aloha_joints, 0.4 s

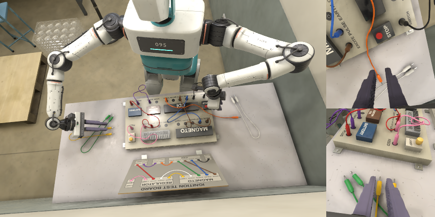R joints 76 55 -99 59 -41 85 65, 461 -307 47, -22 69 -68, 95 30 0, 22. L joints 119 58 -126 140 -89 91 -17, 280 307 122, -6 33 -94, -100 5 8, 21. Torso joints 338. Base. Camera 666 150 1017, -34 -14 -93, -16 98 -9
[2.071, 1.019, -2.192, 2.438, -1.558, 1.596, -0.298, 0.16, 1.327, 0.959, -1.723, 1.023, -0.719, 1.488, 1.135, 0.17, 0.338, 0.000, 0.000, 0.000]

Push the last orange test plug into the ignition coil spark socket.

[1.902, 0.862, -2.423, 2.375, -1.920, 1.792, -0.073, 0.16, 1.327, 0.960, -1.723, 1.024, -0.719, 1.488, 1.136, 0.17, 0.338, 0.000, 0.000, 0.000]
